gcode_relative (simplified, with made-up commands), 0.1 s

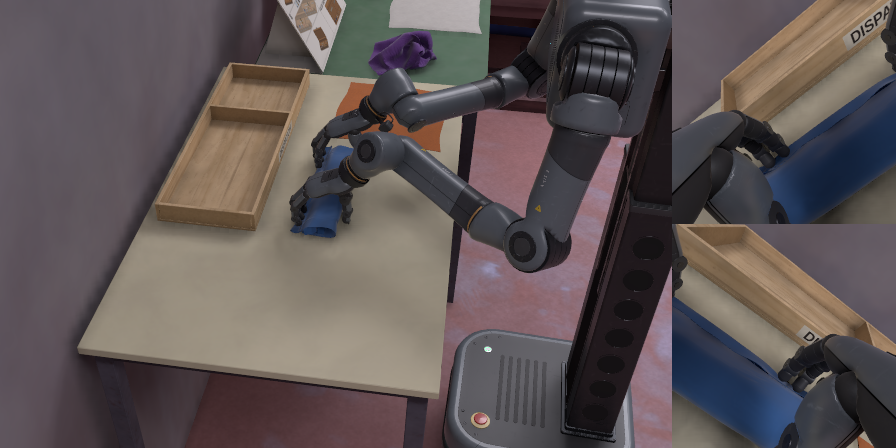R 539 -50 19, 5 4 -100, 100 2 5, 76, tips 17 0 124, 28 93 125, 6 93 125, -17 93 121. L 534 133 19, 3 -3 -100, -100 -2 -3, 76, tips 16 0 123, 28 -93 124, 6 -93 124, -17 -93 121. Base. Camera 227 1426 1120, 16 -75 -65, -98 -21 0

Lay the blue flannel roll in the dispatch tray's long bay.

T1 G91 G1 X0.0 Y0.0 Z0.0 A0.0 B0.0 C0.0 S65.8
T1 M100 (thumb) 0.0 6.0 0.0
T1 M100 (index) -1.0 -6.0 0.0
T1 M100 (middle) 0.0 -6.0 0.0
T1 M100 (ring) 1.0 -6.0 0.0
T2 G91 G1 X0.0 Y0.0 Z0.0 A0.0 B0.0 C0.0 S62.0
T2 M100 (thumb) 0.0 -5.0 0.0
T2 M100 (index) -1.0 6.0 0.0
T2 M100 (middle) 0.0 6.0 0.0
T2 M100 (ring) 1.0 6.0 0.0
